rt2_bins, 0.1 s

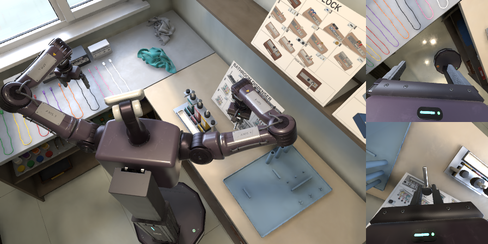R 377 -384 998, 0 0 -100, 26 97 0, 24. L 399 443 1180, 0 0 -100, 0 -100 0, 110. Base. Camera -359 -270 2190, 50 12 -86, 13 -99 -6

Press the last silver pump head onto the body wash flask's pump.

0 135 145 130 129 129 110 255 128 128 128 128 128 128 0 128 128 128
